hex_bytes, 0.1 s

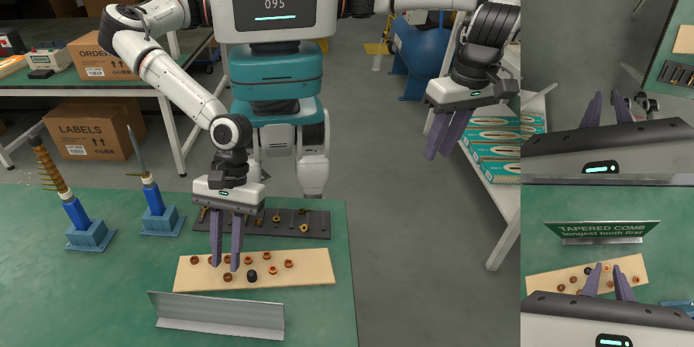R -101 532 403, -12 92 -37, -95 0 32, 28. L 351 413 574, -3 99 10, -98 0 -22, 26. Base. Camera 590, -4 62 79, 100 6 0

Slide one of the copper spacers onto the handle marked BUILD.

7E77FD869800800800C7E800800800800800800CC3800800800
